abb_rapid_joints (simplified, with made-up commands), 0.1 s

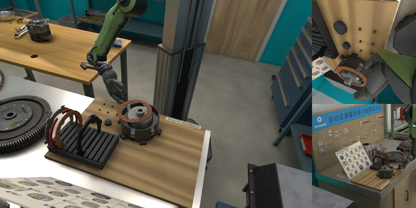R joints -37 29 21 81 -154, 33 -457 104, 98 10 18, 17 4 -98, 46, tips 15 6 125, 15 92 126, 6 43 74, -10 40 66. Torso joints 920. Base. Camera 594 -754 617, -57 49 -66, 60 80 7
MoveAbsJ [-37.5,28.7,20.7,81.2,-153.5], v10, fine, tool0;
g_MoveTo 46.5;
Set_thumb [14.9,6.2,124.7];
Set_index [15.1,91.8,125.6];
Set_middle [5.9,43.4,74.3];
Set_ring [-9.9,40.3,65.6];
Set_torso [920.5];
Set_base [0.0,0.0,0.0];

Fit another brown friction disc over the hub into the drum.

MoveAbsJ [-37.4,28.9,21.0,78.3,-153.5], v150, fine, tool0;
g_MoveTo 30.1;
Set_thumb [14.9,20.2,124.7];
Set_index [15.1,80.8,125.6];
Set_middle [6.0,43.1,74.1];
Set_ring [-9.9,40.1,65.3];
Set_base [-0.1,0.0,0.0];
